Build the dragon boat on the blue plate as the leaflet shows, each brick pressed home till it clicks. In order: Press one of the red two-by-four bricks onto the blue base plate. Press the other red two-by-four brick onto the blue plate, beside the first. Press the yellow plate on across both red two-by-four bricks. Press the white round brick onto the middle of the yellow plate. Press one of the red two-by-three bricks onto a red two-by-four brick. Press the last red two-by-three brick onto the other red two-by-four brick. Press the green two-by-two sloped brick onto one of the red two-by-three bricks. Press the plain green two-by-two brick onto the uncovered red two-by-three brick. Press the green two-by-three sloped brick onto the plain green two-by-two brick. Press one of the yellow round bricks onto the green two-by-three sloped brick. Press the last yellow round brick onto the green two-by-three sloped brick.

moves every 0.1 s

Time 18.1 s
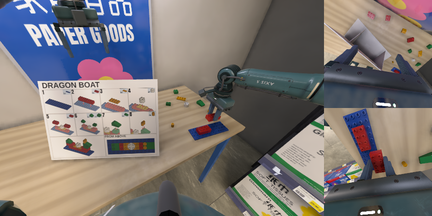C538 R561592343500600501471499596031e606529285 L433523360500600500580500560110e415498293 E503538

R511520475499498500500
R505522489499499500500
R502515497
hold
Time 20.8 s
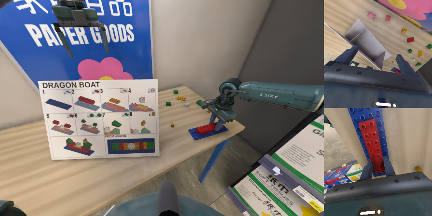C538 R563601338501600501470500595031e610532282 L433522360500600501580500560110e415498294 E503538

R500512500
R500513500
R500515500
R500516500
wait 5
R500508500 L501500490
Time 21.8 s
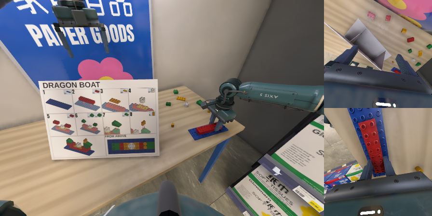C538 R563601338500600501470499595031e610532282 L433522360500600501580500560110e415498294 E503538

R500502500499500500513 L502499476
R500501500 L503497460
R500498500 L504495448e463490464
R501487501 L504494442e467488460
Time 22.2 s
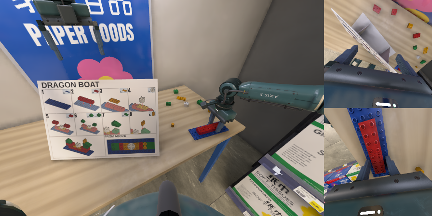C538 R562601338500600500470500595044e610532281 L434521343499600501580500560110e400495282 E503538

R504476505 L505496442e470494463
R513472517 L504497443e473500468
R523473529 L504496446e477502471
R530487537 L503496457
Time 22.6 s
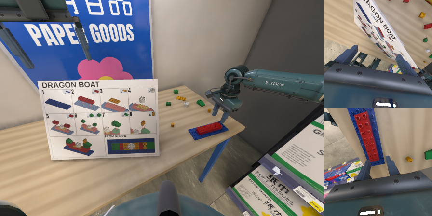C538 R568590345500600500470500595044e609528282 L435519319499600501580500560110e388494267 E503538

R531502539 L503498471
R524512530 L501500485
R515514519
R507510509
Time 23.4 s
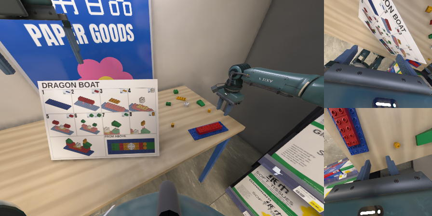C538 R579594358500600500470500595044e603532288 L435519310500600500580500560110e385495264 E503538

B505500510
B513500526
B523500543
L500501502 B529501556
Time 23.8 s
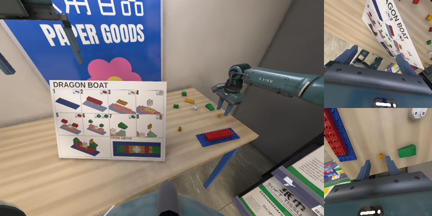C538 R579594358500600500470500595044e605532284 L435519310500600500580500560110e386495265 E503538

B533501562
B533501562
B530501557
B522501544
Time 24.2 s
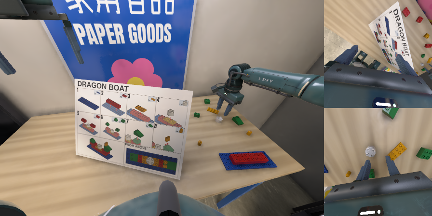C538 R579594358500600500470500595044e604532284 L436519311500600500580500560110e386495264 E503538

B513500527
hold
hold
hold
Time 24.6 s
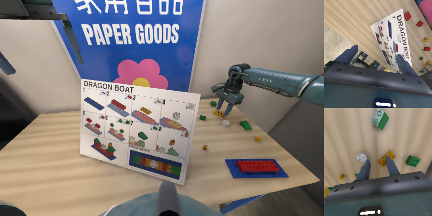C538 R579594358500600500470500595044e603532288 L436519311500600500580500560110e385495264 E503538

hold
hold
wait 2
E488502
E461507
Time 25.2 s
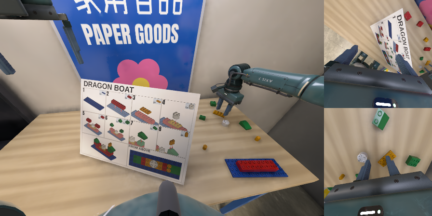C538 R578594359500600500469500595044e603532288 L435519310500600500579500561110e385495263 E502538

E428514
E401519
E391521
E400519
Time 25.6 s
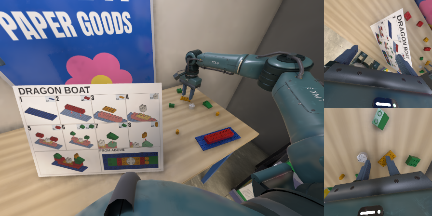C542 R526592380500600500437500578044e574530322 L409517283500600500553500585110e379494222 E481542

E429513
hold
hold
hold
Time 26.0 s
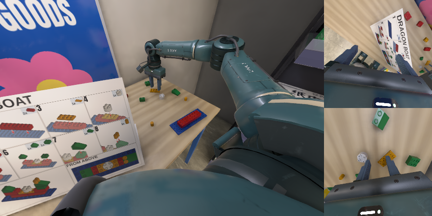C544 R488591382500600500420500561044e549529338 L398516261500600500531500595110e384492194 E468545

hold
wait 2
R500500500500501500506
R499500502500507500500
R498501505500515500500
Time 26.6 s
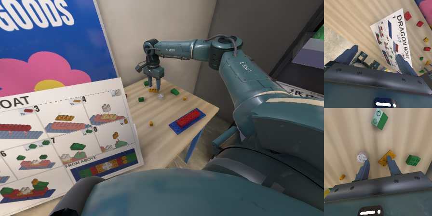C544 R487591383500600500423500564050e548529339 L398516260499600500530500595110e384492193 E467545

R497502507500523500500
R497502509500530500500
R496502510500533500500
R496502511501534500500
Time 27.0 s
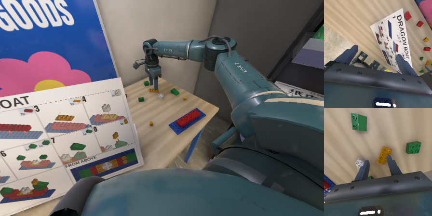C544 R486592387500600500456500590050e543530339 L398516260499600500530500595110e384492193 E467545

R496502510501533500500
R496502510501532500500
R497502507500525500500
R498502505500517500500
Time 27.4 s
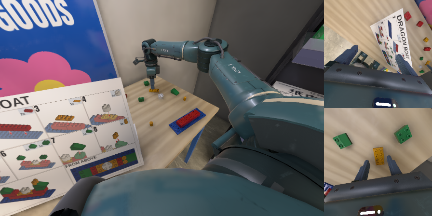C544 R484592390500600500499500600050e538531339 L398516260500600500530500595110e384492193 E467545

R499501503500509500500
hold
hold
hold
hold
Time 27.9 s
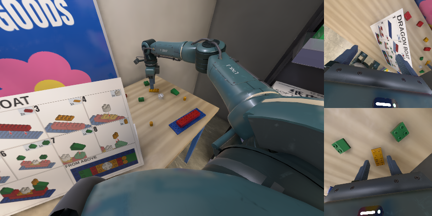C544 R484593391500600500507500600050e537532339 L398516260500600500530500595110e384492193 E467545

R500509500500499500496
R501519501
R501523501500499500500
R500519501
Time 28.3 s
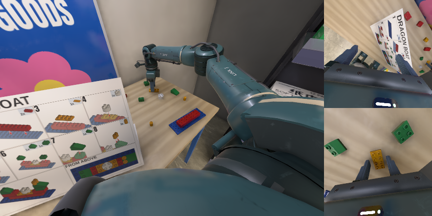C544 R484599392500600500506500600046e537535339 L398516260500600500530500595110e384492193 E467545

R500511500
hold
R500500500500500500460
R500500500500500500460
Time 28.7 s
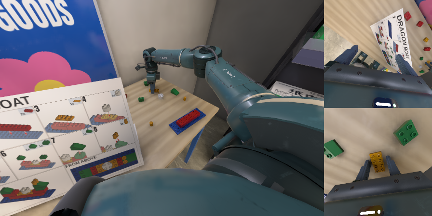C544 R484602392500600500506500600044e536536339 L398516260500600500530500595110e384492193 E467545

R500500500500500500460
R500500500500500500465
hold
hold
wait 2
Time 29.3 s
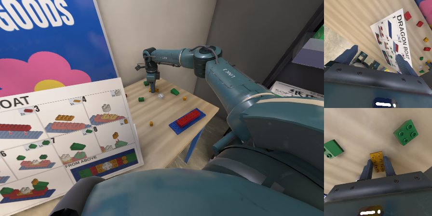C544 R484602392500600500506500600031e537536339 L398516260500600500530500595110e384492193 E467545

R503487496500498500500
R508475489500496500500
R517472477500493500500e537479499
R525477465500489500500e549479496
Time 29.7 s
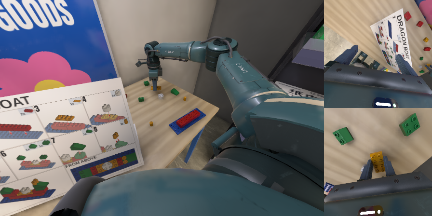C544 R489593384500600501498499600031e545531339 L398516260500600500530500595110e384492193 E467545

R531484457499486500500
R535490451499485500500
R537496448499484500500
R537499448499484500500
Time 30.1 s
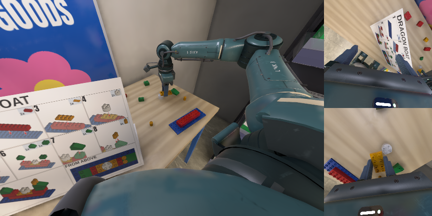C544 R504589363500600501475499597031e570527334 L398516260500600500530500595110e384492193 E467545

R537501448499484500500
R538502448499484499500e547508475
R538503448499484499500e544509472
R536505448499484499500e541513470
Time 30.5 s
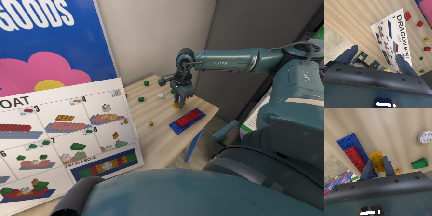C544 R520590340500600501452499588031e591531323 L398516260500600500530500595110e384492193 E467545

R530507458499487500500e532514472
R522509469499490500500
R513507483499494499500
R505504493
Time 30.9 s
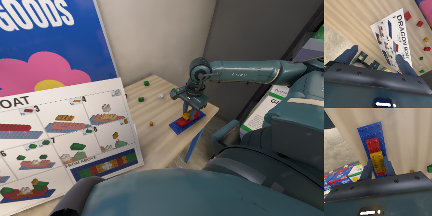C544 R528593329500600501442500581031e601536313 L398516260500600500530500595110e384492193 E467545

hold
R500500500
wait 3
R501502501
R502504501
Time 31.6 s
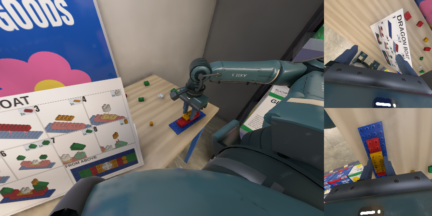C544 R528593329500600500442500581031e602536313 L398516260500600500530500595110e384492193 E467545

R502505500
R501505500
R500506500
R500507500
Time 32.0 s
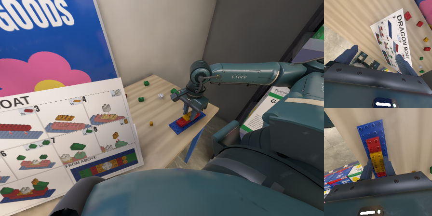C544 R529595329500600500442500581031e602536312 L398516260499600500530500595110e384492193 E467545

R500511500
R500513500
R500514500
hold
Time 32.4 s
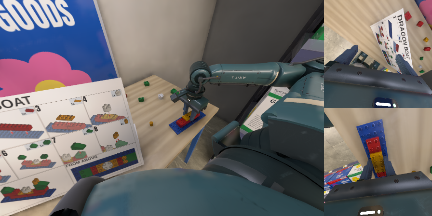C544 R529596330500600501442499581032e602536313 L398516260500600500530500595110e384493194 E467545

hold
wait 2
R500504500
R500499500
R499498500
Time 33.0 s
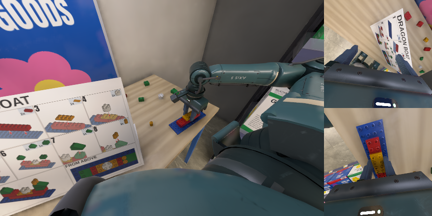C544 R529596329501600500442500581031e602536312 L398516260500600500530500595110e384492193 E467545

hold
R499501499
R500503500
R500506500
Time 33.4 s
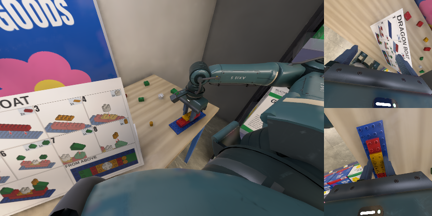C544 R528596329500600500442500581031e602536313 L398516260499600500530500595110e384492193 E467545

R500508500
R500509500
hold
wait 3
R500505500
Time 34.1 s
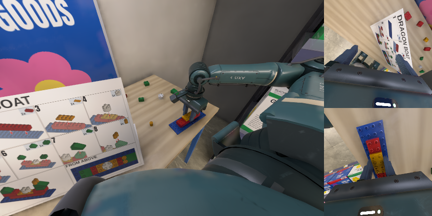C544 R528596329501600500442500581031e601536313 L398516260500600500530500595110e384493194 E467545

R500501500500500501513
R500500500
hold
hold
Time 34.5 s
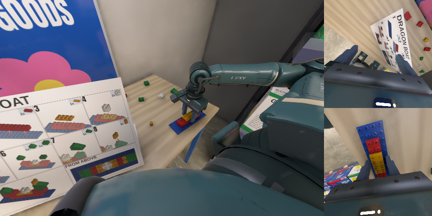C544 R528596329500600500442500581044e602536312 L398516260500600500530500595110e384492193 E467545

hold
R500497500
R500495500
R500496500
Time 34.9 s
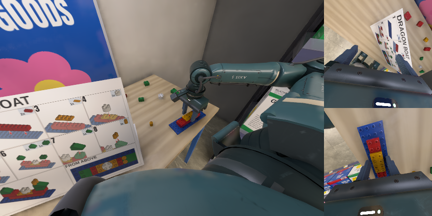C544 R528595329500600500442500581044e602536312 L398516260499600500530500595110e384492193 E467545

hold
hold
R500500501500500500460
R500500500500500500460
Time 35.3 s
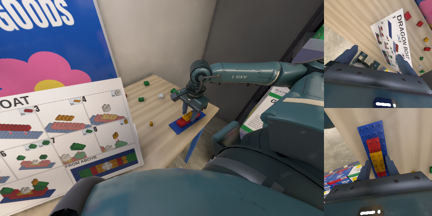C544 R529594329500600500442500581037e602536312 L398516260499600500530500595110e384492193 E467545

R500500500500500500460
R500500500500500500467
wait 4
R500503500
R500506500
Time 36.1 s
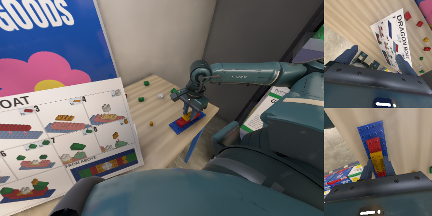C544 R528595329500600500442500581031e602536312 L398516260500600500530500595110e384492193 E467545

R500508500
R500510500
hold
hold
